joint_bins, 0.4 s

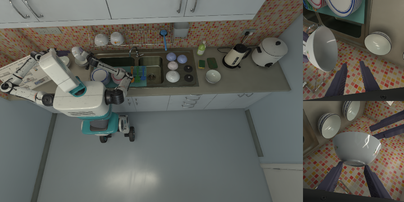R joints 56 11 -53 114 17 -71 103, 555 104 325, 77 56 -30, -3 50 86, 60. L joints 116 75 -106 110 102 -45 50, 558 265 303, 63 -46 -63, -4 78 -62, 36. Torso joints 366. Base. Camera -401 -489 1350, 39 0 -92, -4 -100 -2

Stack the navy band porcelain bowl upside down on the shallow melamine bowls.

180 123 119 123 158 61 94 101 129 94 110 121 102 119 95 71 128 128 128 128
